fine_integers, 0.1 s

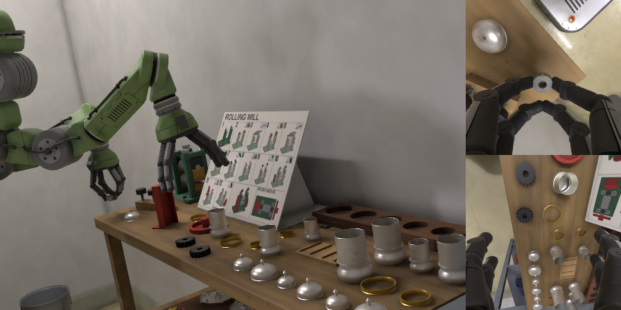R 380 -499 184, 14 -15 -98, 99 1 14, 126, tips 18 -74 147, 18 74 147, -18 74 147, -18 -74 147. L 368 98 69, 7 6 -100, -69 73 -1, 16, tips 18 15 145, 18 -18 145, -18 -5 145, -18 4 146. Base. Camera -193 -1706 430, 48 86 -16, 84 -51 -17
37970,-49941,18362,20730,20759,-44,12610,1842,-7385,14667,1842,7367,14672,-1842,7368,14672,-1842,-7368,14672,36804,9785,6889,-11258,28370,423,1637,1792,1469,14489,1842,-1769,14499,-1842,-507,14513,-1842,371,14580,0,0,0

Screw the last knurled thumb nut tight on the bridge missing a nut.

37962,-49916,18370,20721,20756,-44,12610,1842,-7381,14668,1842,7362,14674,-1842,7362,14675,-1842,-7362,14675,37254,10962,7861,-14467,27043,505,144,1820,-1698,12540,1842,2634,11560,-1842,3631,10894,-1842,-4121,10689,-3,1,3
